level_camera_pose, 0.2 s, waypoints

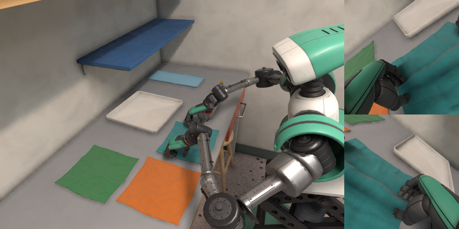R 78 744 979, -6 99 -10, -94 -2 35, 27, tips 15 26 124, 21 68 125, 4 67 125, -12 69 122, -28 70 109. L -2 744 789, 2 99 11, 89 4 -46, 26, tips 15 -27 124, 21 -68 125, 3 -66 125, -12 -69 122, -28 -71 109. Base. Camera 760, -3 56 83, 100 5 0
R519686495494599490406498535027t500500500i500500500m500500500r500500500l500500500 L499686447502599511589504454026t500500500i500500500m500500500r500500500l500500500 B500500500

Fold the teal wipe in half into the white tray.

R520687495492599491406496535027t500499500m499499500l500499500 L500686447500599512589506454027t500501500i500499500m500499501
